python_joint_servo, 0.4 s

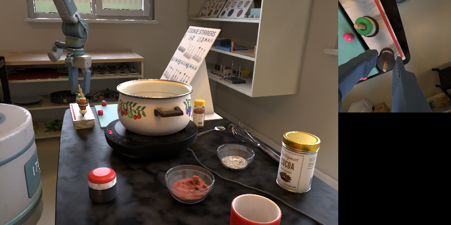R joints -62 40 103 9 36 3, 274 498 96, -7 6 -100, -78 61 9, 34. Torso joints 146. Base. Camera 284 -710 397, 29 90 -32, 95 -30 2
arm.servo_j([-1.074, 0.691, 1.802, 0.152, 0.634, 0.046])
arm.gripper.move(0.034)
torso.move(0.146)
base.move(0.000, 0.000, 0.000)

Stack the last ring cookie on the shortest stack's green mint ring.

arm.servo_j([-1.073, 0.693, 1.800, 0.153, 0.636, 0.044])
arm.gripper.move(0.049)
base.move(0.000, 0.000, 0.001)
